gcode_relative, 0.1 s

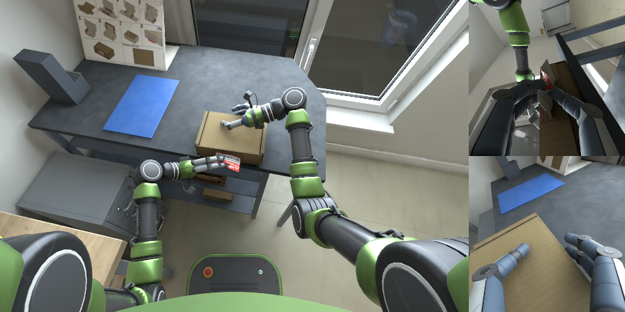R 624 15 909, 43 71 -56, 80 -58 -13, 55, tips 0 -37 146, 12 35 146, -12 36 147. L 455 46 875, 20 -98 5, 37 3 -93, 4, tips 0 10 144, 12 -11 145, -12 -11 145. Base. Head 0 60. Camera 98 0 1541, 50 0 -87, 0 -100 0

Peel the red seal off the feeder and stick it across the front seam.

T1 G91 G1 X0.0 Y0.0 Z0.0 A0.0 B0.0 C0.0 S40.2
T2 G91 G1 X2.2 Y0.2 Z-2.5 A-0.5 B2.3 C-0.2 S6.5
T2 M100 (thumb) 0.0 1.0 -0.2
T2 M100 (index) 0.0 -1.0 0.2
T2 M100 (middle) 0.0 -1.4 0.3
